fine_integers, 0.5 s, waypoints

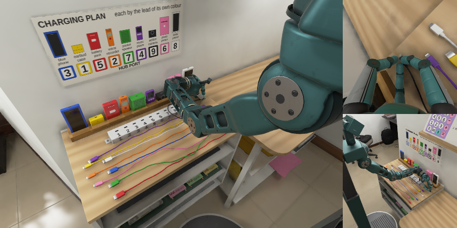R 568 -290 24, -2 -66 -75, -24 73 -63, 7, tips 0 -13 152, 9 5 152, -10 6 152. Base. Camera 10 283 592, 61 -42 -67, -55 -83 1
56801,-28998,2351,3367,-28251,10562,705,0,-1281,15220,949,548,15165,-1014,585,15213,0,0,0

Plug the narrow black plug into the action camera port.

56554,-28953,2063,1274,-30060,10909,1177,0,-1295,15219,1429,837,15394,-1124,707,15280,4,1,0
